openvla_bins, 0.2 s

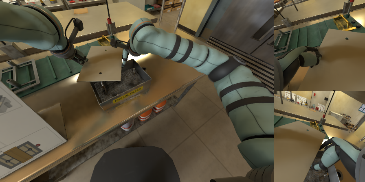R -69 -145 444, -43 52 74, -4 -82 57, 33, tips 11 9 104, 12 72 106, 5 37 61. L -211 -114 408, 48 38 79, 77 25 -58, 0, tips 28 -66 79, 25 -93 102, 5 -34 54. Base. Camera 1285, 1 -56 -83

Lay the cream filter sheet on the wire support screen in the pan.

129 128 127 128 128 129 102 128 128 128 128 128 128 128 128 128 128 128 127 128 128 128 0 128 128 128 128 128 128 128 128 128 113 138 115
